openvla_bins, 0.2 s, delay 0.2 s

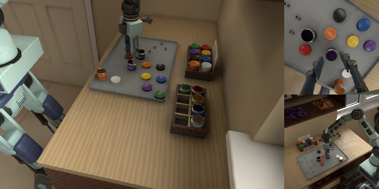R -49 -180 999, -2 73 69, 53 59 -61, 56. Base. Camera 637, 3 -73 -69

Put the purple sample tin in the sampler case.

128 131 131 128 128 128 104 128 128 128
